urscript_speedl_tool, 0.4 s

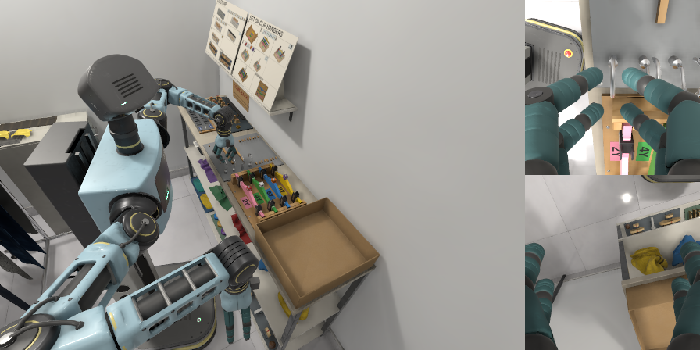R -20 659 244, 0 100 0, -20 0 98, 112, tips 19 -66 131, 19 66 131, -19 66 131, -19 -66 131. L -124 772 959, 0 100 -1, 89 0 46, 15, tips 19 16 131, 19 -16 131, -19 -16 131, -19 16 131. Base. Camera 874, 5 67 74, 100 -7 0

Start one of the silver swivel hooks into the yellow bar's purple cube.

speedl(in_tool([-0.001, 0.000, 0.000, 0.00, 0.00, 0.00]), a=5) # right
rq_move(0) # right
set_thumb([0.000, 0.000, 0.000]) # right
set_index([0.000, 0.000, 0.000]) # right
set_middle([0.000, 0.000, 0.000]) # right
set_ring([0.000, 0.000, 0.000]) # right
speedl(in_tool([-0.001, -0.001, 0.002, 0.01, 0.01, 0.00]), a=5) # left
rq_move(220) # left
set_thumb([0.000, 0.000, 0.000]) # left
set_index([0.000, 0.000, 0.000]) # left
set_middle([0.000, 0.000, 0.000]) # left
set_ring([0.000, 0.000, 0.000]) # left
set_base([0.000, 0.000, 0.000])
